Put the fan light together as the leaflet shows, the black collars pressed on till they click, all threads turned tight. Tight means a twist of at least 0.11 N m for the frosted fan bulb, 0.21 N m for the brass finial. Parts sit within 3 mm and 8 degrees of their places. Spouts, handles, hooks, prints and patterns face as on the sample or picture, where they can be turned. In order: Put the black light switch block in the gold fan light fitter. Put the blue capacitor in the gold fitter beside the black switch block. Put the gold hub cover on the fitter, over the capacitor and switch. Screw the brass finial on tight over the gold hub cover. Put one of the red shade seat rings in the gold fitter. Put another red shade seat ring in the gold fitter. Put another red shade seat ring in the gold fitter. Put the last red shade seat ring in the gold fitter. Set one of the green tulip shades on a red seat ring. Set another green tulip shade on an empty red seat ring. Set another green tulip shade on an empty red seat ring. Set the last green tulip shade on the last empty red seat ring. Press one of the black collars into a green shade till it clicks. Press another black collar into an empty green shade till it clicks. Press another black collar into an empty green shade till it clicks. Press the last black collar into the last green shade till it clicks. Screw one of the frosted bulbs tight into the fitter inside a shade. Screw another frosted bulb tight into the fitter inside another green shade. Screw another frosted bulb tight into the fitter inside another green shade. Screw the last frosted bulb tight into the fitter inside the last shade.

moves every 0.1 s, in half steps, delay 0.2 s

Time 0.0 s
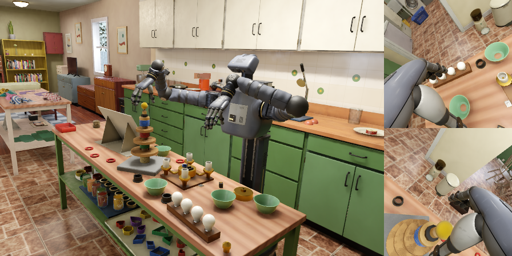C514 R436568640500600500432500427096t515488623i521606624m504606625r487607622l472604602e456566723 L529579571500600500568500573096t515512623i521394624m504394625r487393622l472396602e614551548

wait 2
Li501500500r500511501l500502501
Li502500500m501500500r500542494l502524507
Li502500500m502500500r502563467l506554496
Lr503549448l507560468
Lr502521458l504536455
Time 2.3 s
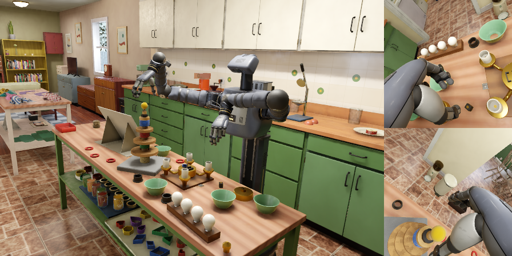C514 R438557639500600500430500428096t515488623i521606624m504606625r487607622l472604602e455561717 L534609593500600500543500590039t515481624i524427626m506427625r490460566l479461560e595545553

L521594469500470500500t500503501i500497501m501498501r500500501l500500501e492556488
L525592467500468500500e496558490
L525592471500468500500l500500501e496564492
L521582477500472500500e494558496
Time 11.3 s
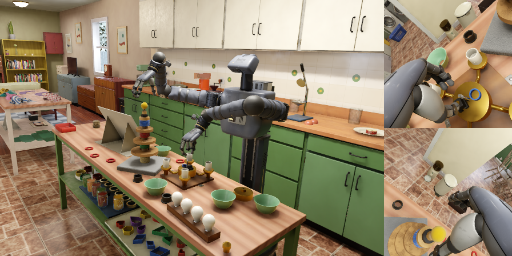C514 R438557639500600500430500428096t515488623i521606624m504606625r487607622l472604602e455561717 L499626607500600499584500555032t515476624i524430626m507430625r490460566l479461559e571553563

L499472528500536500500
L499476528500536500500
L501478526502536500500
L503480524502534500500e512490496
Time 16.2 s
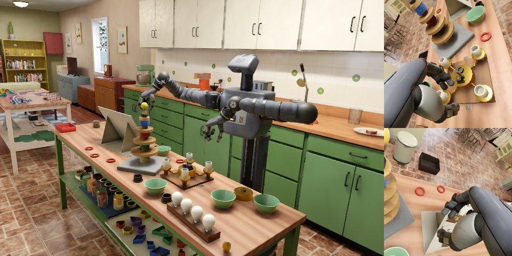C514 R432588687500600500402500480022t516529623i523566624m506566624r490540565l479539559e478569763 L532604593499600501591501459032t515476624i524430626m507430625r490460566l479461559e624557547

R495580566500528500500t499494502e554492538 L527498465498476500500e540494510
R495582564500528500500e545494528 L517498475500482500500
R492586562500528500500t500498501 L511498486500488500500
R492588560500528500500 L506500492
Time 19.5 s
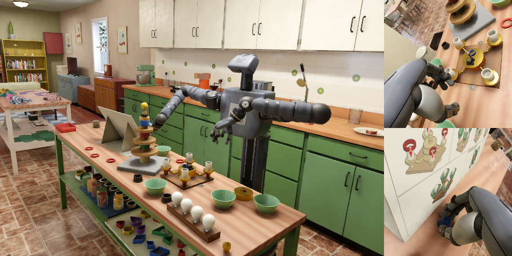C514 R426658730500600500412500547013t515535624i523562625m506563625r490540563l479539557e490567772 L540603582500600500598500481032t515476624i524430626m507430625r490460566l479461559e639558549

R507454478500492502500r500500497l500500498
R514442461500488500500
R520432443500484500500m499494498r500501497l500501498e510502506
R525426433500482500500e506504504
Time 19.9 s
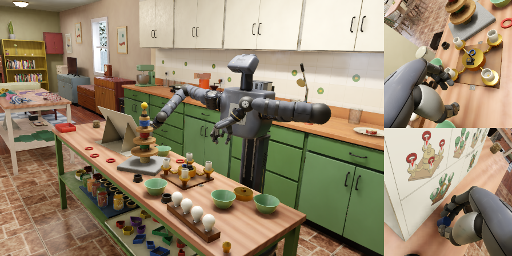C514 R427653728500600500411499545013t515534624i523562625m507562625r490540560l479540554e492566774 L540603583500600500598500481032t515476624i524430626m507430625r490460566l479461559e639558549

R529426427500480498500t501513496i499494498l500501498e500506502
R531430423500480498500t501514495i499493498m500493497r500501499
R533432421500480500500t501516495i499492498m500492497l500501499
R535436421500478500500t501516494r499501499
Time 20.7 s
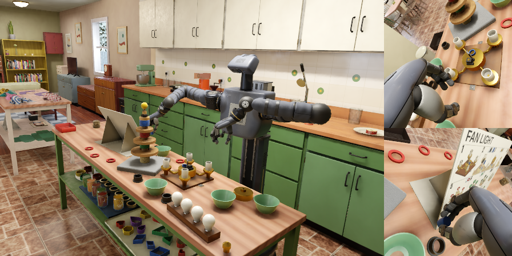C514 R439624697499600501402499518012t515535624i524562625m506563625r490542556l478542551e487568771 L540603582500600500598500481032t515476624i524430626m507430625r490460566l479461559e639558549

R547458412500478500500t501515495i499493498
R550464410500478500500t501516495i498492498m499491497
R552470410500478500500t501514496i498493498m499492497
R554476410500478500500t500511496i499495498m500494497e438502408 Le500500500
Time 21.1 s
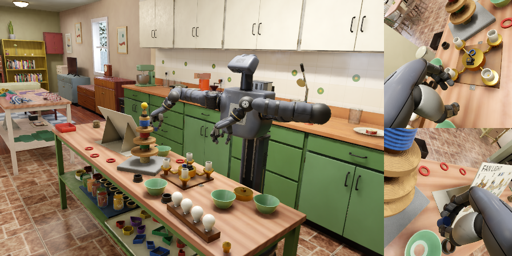C514 R449613679500600500400500501012t515535624i524561625m507562625r490543556l478542551e475571760 L540603583500600500598500481032t515476624i524430626m507430625r490460566l479461559e639558549

R556484410500476498500
R558492410500476500500m500494498
R560504410500476500500
R560512410500476500500t501512497
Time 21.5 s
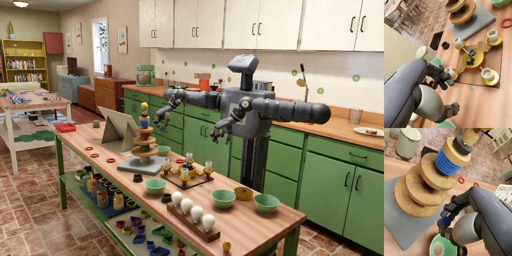C514 R460608660500600500401500485012t515534624i524561625m507562625r490543556l478542551e462572740 L540603582500600500598500481032t515476624i524430626m507430625r490460566l479461559e639558549

R561520412500476498500
R561528416500476498500e484494403
R559536418498476500500e492496408
R559542420498476500500t501512496i499494498m500493497e497508412
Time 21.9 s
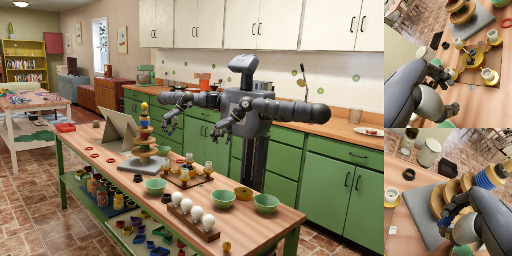C514 R473610640500600501405500467012t515534624i524561625m506562625r490543556l478542551e455574716 L540603582500600500598500481032t515476624i524430626m507430625r490460566l479461559e639558549

R557550424500474500500t501514495i499493498e505524414
R553554428500474500500t501516495m499491497
R546558438498476500500t501516494i498492497m499491496
R538560448498478500500
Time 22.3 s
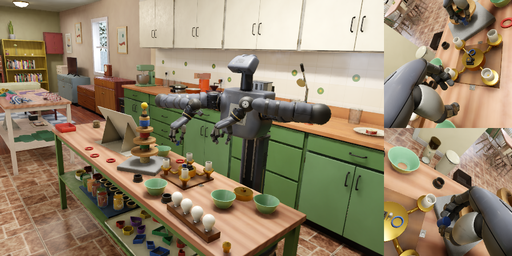C514 R486619623500600501413500451012t515534624i524561625m507562625r490543556l478542551e454575696 L540603582500600500598500481032t515476624i524430626m507430625r490460566l479461559e639558549

R525552465498482500500i498492498
R513544481500488498500
R506536492500494498500
R502528498t501511497i499495498m500494498
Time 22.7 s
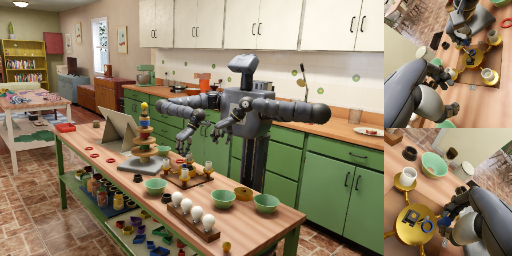C514 R494631612499600500422500437012t515535624i523561625m506562625r490543556l478542551e457582685 L540603582500600500598500481032t515476624i524430626m507430625r490460566l479461559e639558549

R500516500
R500506500
hold
hold
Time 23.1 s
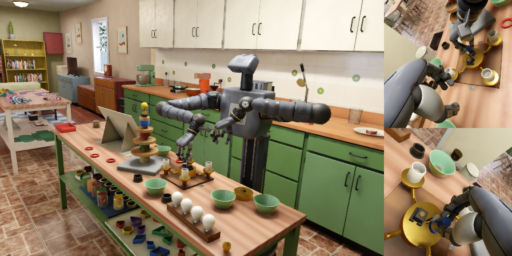C514 R495637611500600500424500435012t515534624i523561625m506562625r490543556l478542551e457585685 L540603582500600500598500481032t515476624i524430626m507430625r490460566l479461559e639558549

R500502500
R502506502498500500500
R502510502
R502512502498500500500
R502512500
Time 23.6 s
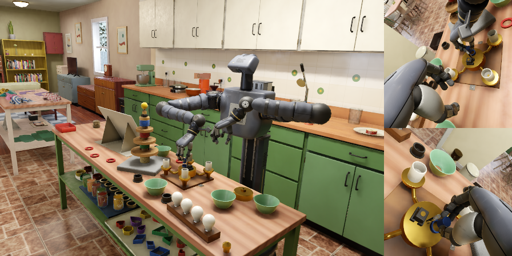C514 R495638611500600500424500435012t515534624i523561625m506562625r490543556l478542551e457586685 L540603582500600500598500481032t515476624i524430626m507430625r490460566l479461559e639558549

R502510500
R500510500
R500512502
R500512502
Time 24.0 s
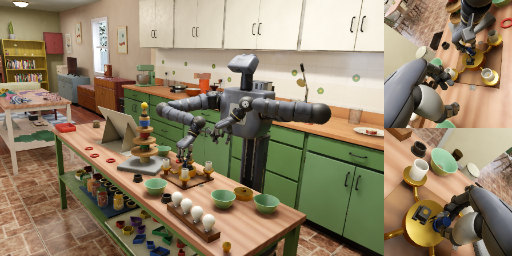C514 R495641611500600499424499435012t515534624i523561625m506562625r490543556l478542551e458587685 L540603582500600500598500481032t515476624i524430626m507430625r490460566l479461559e639558549

R500512500498500500500
R500508500
R500504500
hold
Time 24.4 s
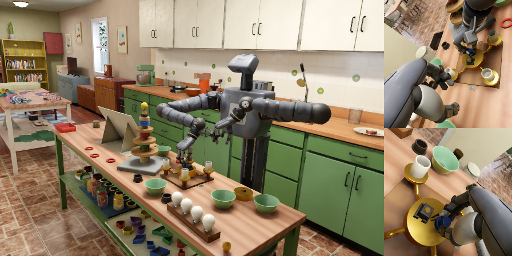C514 R496643611500600499424499435012t515534624i523561625m506562625r490543556l478542551e458588686 L540603582500600500598500481032t515476624i524430626m507430625r490460566l479461559e639558549

hold
Rt500506499i500497500m500497499
R500500500t501500500i500499500m500499500
Rt500499500i500501500m500502500
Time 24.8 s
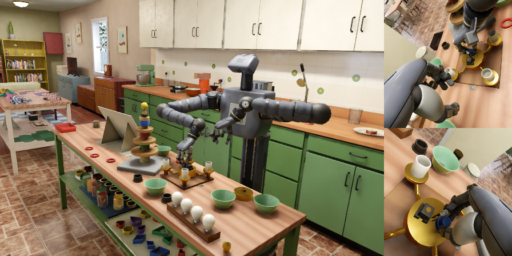C514 R495644611500600498424499435012t515534624i523561625m506562625r490543556l478542551e458589686 L540603582500600500598500481032t515476624i524430626m507430625r490460566l479461559e639558549

Rt500498500i500503500m500503500
Rt500497500i500504500m500504500
Rt500496500i500504500m500504500
Rt500496500i500502500m500502500r500499502l500499501
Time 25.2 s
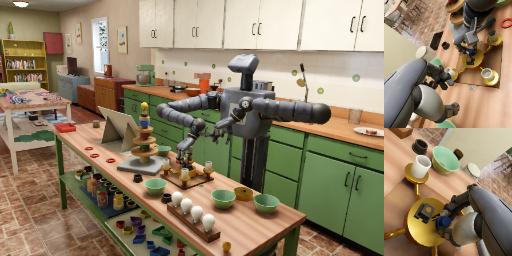C514 R496644611500600498424499435016t515532625i524563625m506564625r490543556l478542551e458589686 L540603582500600500598500481032t515476624i524430626m507430625r490460566l479461559e639558549

Rr500500504l501498505
Rr500499503l500499504
Rr500498506l501498504
Rl501498503 L504504498t500508500i500492500m500492501
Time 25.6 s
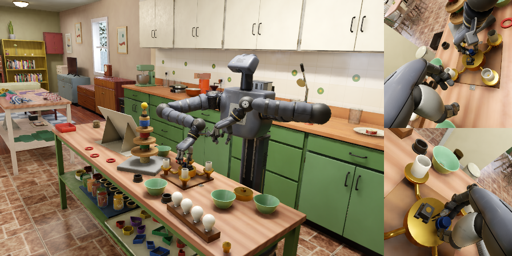C514 R496644611500600498424499435024t515528625i524566625m506567625r490542558l478541553e458589686 L540603582500600500598500481032t515476624i524430626m507430625r490460566l479461559e639558549

R500498500r500500503l501499503 L510514492t500516500i500484500m500484501
R500492500r500500502 L519532483t500523500i500477500m500477500
R500480500r500500502l500500501 L529548475t500526499i500475499m500475499
R498466502l500500501 L539564466500496500500t500521498m500480499
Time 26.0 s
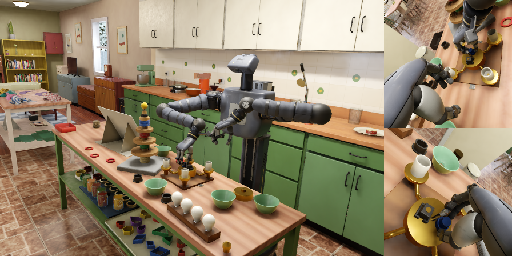C514 R495644611500600498424499435024t515527625i524566625m506567625r490541564l479539558e458589686 L541604582500600500598500481047t515484625i524422626m507422626r490460566l479461559e640558549

R496456506l500500501 L546576460500494500500i500490498
R493444516 L550582458500492500500
R483426527502498500500 L552584458500490500500
R475414537502494500500 L552582458500486498500
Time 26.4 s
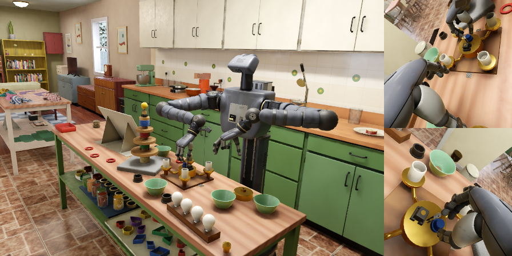C514 R495637611500600498424499435024t515527625i524566625m506567625r490541565l478539559e457585686 L549617575500600500599500484096t515511623i524397625m507395625r490460566l479461559e650566552

R470408543502492500500 L552580458498484498500
R468406547502490500500 L547574462498484500500
R468406547500486500500 L539564468500486500500
R470406547500482500500 L529548475500488500500
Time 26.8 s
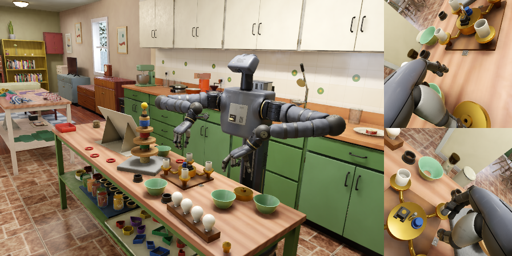C514 R490620618500600499426499433024t515527625i524566625m506567625r490541566l478539559e454575696 L560635566500600500600500493096t515513623i524395624m507394625r490460566l479461559e662572557

R468406547502478500500 L521532483500490500500
R468410545502476500500 L512518492
R470420541502476500500 L506508496
R477438533500480500500 L502502498498498500500
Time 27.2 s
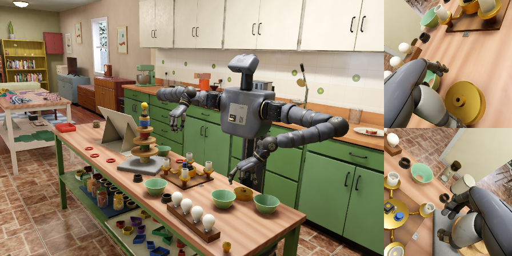C514 R484600629500600499436499424024t515527625i524566625m506567625r490541566l478539559e455566714 L567646560500600500600500502096t515513623i524395624m507394625r490460566l479461559e667574561

R483458523500486500500 L500500500
R490476512500492500500 L498498500500500500500
R496490504502496500500
L500500500
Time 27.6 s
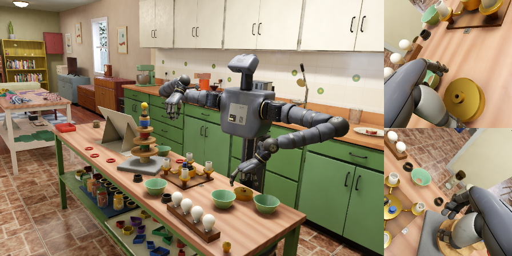C514 R478586636500600499447499415024t515527625i524566625m506567625r490541566l478539559e457564726 L568647560500600500600500504096t515513623i524395624m507394625r490460566l479461559e668574561

R500500500500500500500
hold
hold
hold
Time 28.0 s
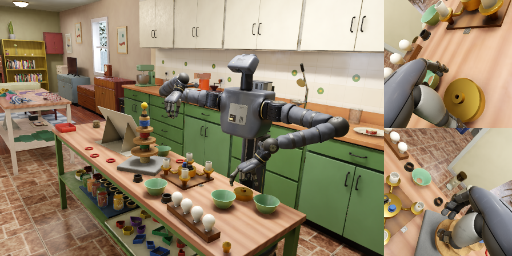C514 R478584636500600500449500414024t515527625i524566625m506567625r490541566l478539559e457563727 L567647560500600500600500504096t515513623i524395624m507394625r490460566l479461559e668574561

hold
hold
hold
R500500500
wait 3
L500506500
L500516500
L500524500
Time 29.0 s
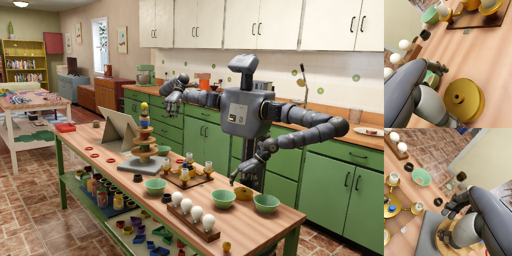C514 R478584636500600500449500414024t515527625i524566625m506567625r490541566l478539559e457563727 L568647560500600500600500503096t515513623i524395624m507394625r490460566l479461559e668574561

L500530500
L500536500
L500540502t500491501i500507501m500505500e486502489
L500532500t500490501i500509501m500506500
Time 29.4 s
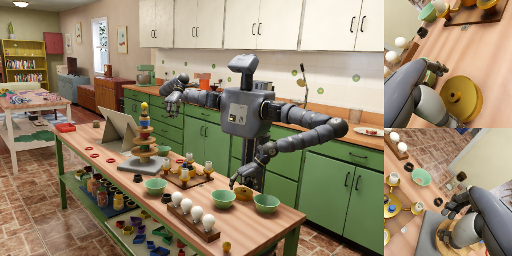C514 R478584636500600500449500414024t515527625i524566625m506567625r490541566l478539559e457563727 L567653560500600500600500504096t515513623i524395624m507394625r490460566l479461559e666575560

L500522500t500492501i500508501m500506500
L502512502t500499500i500501500m500506500
L502506500t500499501m500506501
Lt500493502i500504501m500501501
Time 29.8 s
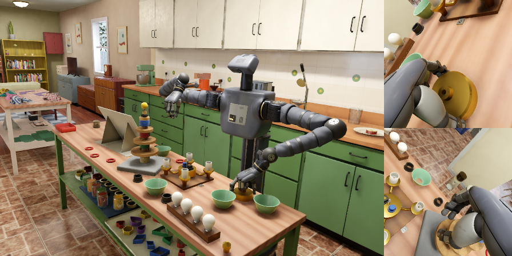C514 R478584637500600500449500414024t515527625i524566625m506567625r490541566l478539559e457564727 L567659560500600500600500503090t515505624i524401625m507400625r490460566l479461559e664576559

Lt500486501i499506501m500502500r500500498l500500499
L500502500t500481501i499508501m500505500r500500497l500500497
Li499509501m500507500r500500497l501500497
Lt501485501m500508500r500500497
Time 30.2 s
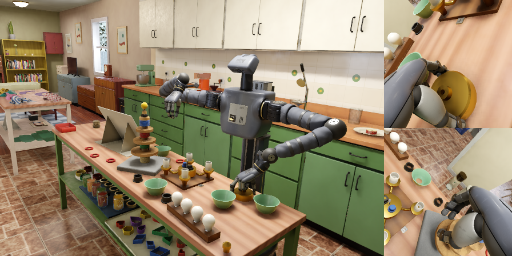C514 R478584637500600500449500414024t515527625i524566625m506567625r490541566l478539559e457564727 L568659560500600500600500503088t515504624i524401625m507401625r490460565l479461559e664576558

Li499510502r500500497l501499498
Ll500500498
Lr500500497l500500498
L500500500l500500498
L500490500r500499497l500499498
L498476500
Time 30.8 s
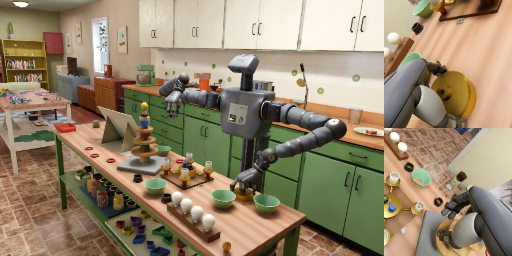C514 R478584637500600500449500414024t515527625i524566625m506567625r490541566l478539559e457564727 L568659560500600500600500503087t515503624i524402625m506401625r490460560l479461554e664576558

L488456506
L476440513r500499499l500499499
L465428519
L457420524500502500500
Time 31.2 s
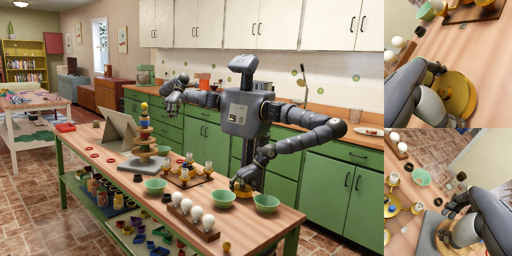C514 R478584636500600500449500414024t515527625i524566625m506567625r490541566l478539559e457564727 L566653561500600500600500503087t515503624i524402625m506401625r490459558l479460552e665575559

L453416524r500499499l500499499
L451418524500502500500
L455426524500504500500
L463438519e463476481
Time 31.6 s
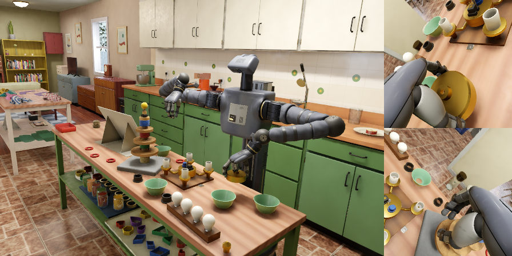C514 R478584636500600500449500414024t515527625i524566625m506567625r490541566l478539559e457564727 L557636565500600500600500503087t515503624i524402625m506401625r490458557l478458551e660573556

L474454513e472478489
L484470509
L492486504
hold
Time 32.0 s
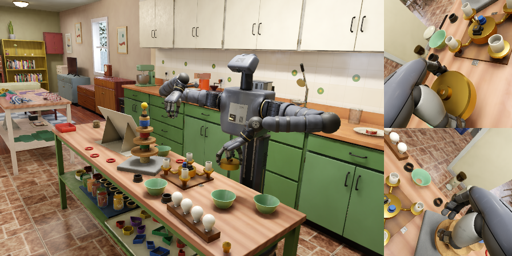C514 R478585637500600500449500414024t515527625i524566625m506567625r490541566l478539559e457563727 L550624569500600500600500501087t515503624i524402625m506401625r490458556l478458551e653568552

hold
hold
B500500496
B500500484
B500500467
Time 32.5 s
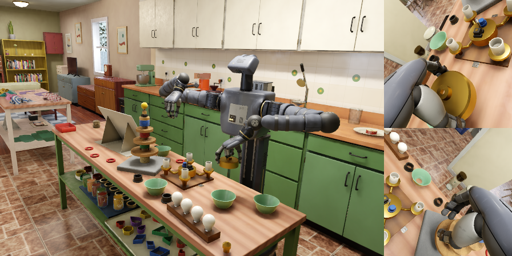C514 R478584636500600500449500414024t515527625i524566625m506567625r490541566l478539559e457564726 L549623569500600500600500501087t515503624i524402625m506401625r490458556l478458551e651568552

R498500504 L498500502500502500500 B500500451
B500500440
R498500504 L496498502 B500500433
L498498502 B500500431
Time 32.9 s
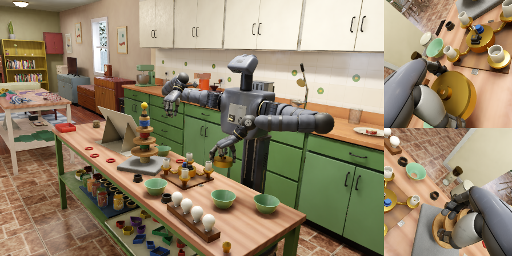C514 R475584646500600500442500419024t515527625i524566625m506567625r490541566l478539559e462564737 L540623573500600500600500492087t515503624i524402625m506401625r490458556l478458551e641568547

Lt500485501r499499499 B500500433
B500500441
B500500453
L502500498 B500500468
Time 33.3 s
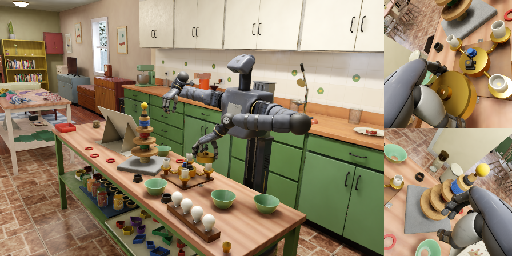C514 R470584670500600500427500432024t515527625i524566625m506567625r490541566l478539559e476564762 L520623585500600500596500472087t515503624i524402625m506401625r490457556l478458551e613568540

B500500485
R502500494e500490498 L504500496
Re500490498
hold
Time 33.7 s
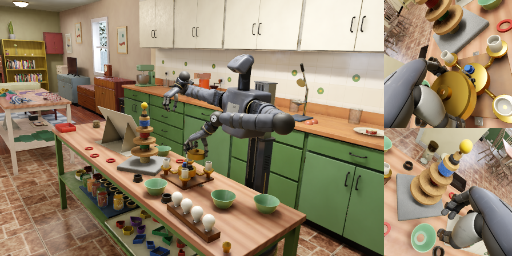C514 R470585683500600500420500440024t515527625i524566625m506567625r490541566l478539559e486564774 L510623593500600500593500462087t515504624i524402625m506401625r489457556l478458551e598568538

R500500502
hold
hold
hold
